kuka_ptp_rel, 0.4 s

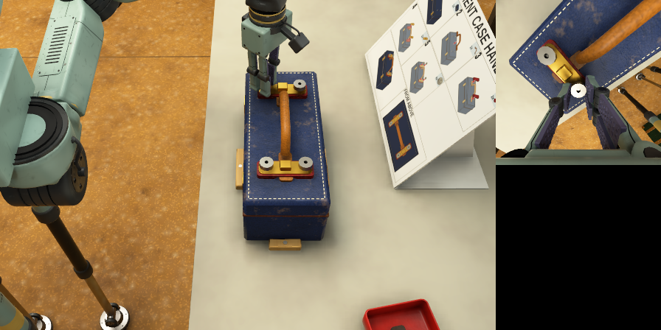R joints -86 106 69 106 68 104 19, 609 219 964, 0 0 -100, -71 -71 0, 22. Torso joints 577. Base. Camera 521 -524 1639, 4 62 -78, 100 -8 -1

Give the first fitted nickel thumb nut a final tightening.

PTP_REL {A1 -1.81, A2 4.42, A3 2.87, A4 0.22, A5 -3.16, A6 -4.45, A7 -31.81}
GRIP(37.4)
